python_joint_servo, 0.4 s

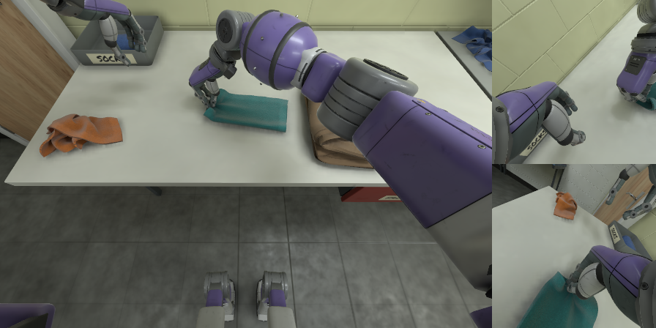R joints 99 0 -73 47 84 -62 -40, 595 110 829, -2 -7 -100, 19 98 -7, 0, tips 16 40 124, 22 50 126, 6 52 127, -12 47 122. L joints 132 56 -109 85 92 -46 9, 629 282 962, 0 0 -100, -94 34 0, 43, tips 15 -18 125, 21 -76 126, 4 -75 126, -12 -76 122. Torso joints 392. Base. Head 0 62. Camera 163 0 1252, 47 0 -88, 0 -100 0
right.servo_j([1.730, -0.004, -1.271, 0.813, 1.473, -1.077, -0.700])
right.gripper.move(0.000)
right.move_thumb(0.016, 0.040, 0.124)
right.move_index(0.022, 0.050, 0.126)
right.move_middle(0.006, 0.052, 0.127)
right.move_ring(-0.012, 0.047, 0.122)
left.servo_j([2.310, 0.978, -1.901, 1.477, 1.610, -0.802, 0.164])
left.gripper.move(0.043)
left.move_thumb(0.015, -0.018, 0.125)
left.move_index(0.021, -0.076, 0.126)
left.move_middle(0.004, -0.075, 0.126)
left.move_ring(-0.012, -0.076, 0.122)
torso.move(0.392)
base.move(0.000, 0.000, 0.000)
head.move(0.001, 1.083)

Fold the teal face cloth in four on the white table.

right.servo_j([1.726, 0.007, -1.273, 0.835, 1.468, -1.076, -0.688])
right.gripper.move(0.052)
right.move_thumb(0.015, 0.012, 0.124)
right.move_index(0.021, 0.081, 0.125)
right.move_middle(0.004, 0.080, 0.125)
right.move_ring(-0.013, 0.076, 0.122)
left.move_thumb(0.015, -0.017, 0.125)
left.move_ring(-0.012, -0.076, 0.121)
